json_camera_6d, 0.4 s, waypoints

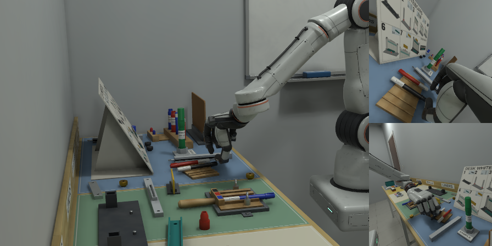R 98 110 1595, -7 89 45, -38 -45 81, 13, tips 24 42 154, 25 91 156, 9 62 106, -14 57 93, -30 55 84. Base. Camera 483, -3 -98 -21
{"arm": {"position": [0.098, 0.110, 1.595], "rotation": [-0.922, 0.112, -0.371, -0.380, -0.445, 0.811], "gripper": 0.013, "thumb": [0.024, 0.042, 0.154], "index": [0.025, 0.091, 0.156], "middle": [0.009, 0.062, 0.106], "ring": [-0.014, 0.057, 0.093], "little": [-0.030, 0.055, 0.084]}, "base": [0.000, 0.000, 0.000]}

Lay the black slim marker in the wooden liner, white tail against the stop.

{"arm": {"position": [0.098, 0.143, 1.597], "rotation": [-0.922, 0.112, -0.371, -0.380, -0.446, 0.810], "gripper": 0.012, "thumb": [0.024, 0.042, 0.154], "index": [0.025, 0.091, 0.156], "middle": [0.009, 0.061, 0.105], "ring": [-0.014, 0.058, 0.093], "little": [-0.030, 0.056, 0.084]}, "base": [0.000, 0.000, 0.000]}
